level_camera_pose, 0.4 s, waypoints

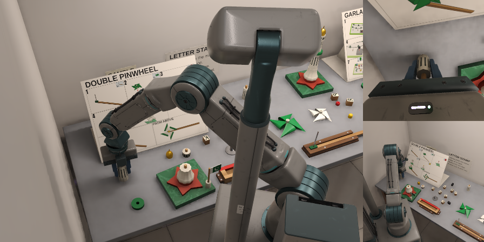R -211 1079 871, 0 100 1, 95 -1 31, 32. Camera 1116, -1 70 72, 100 1 0
R447770468500600501595499531032

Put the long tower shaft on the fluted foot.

R448767468500600500595500531000
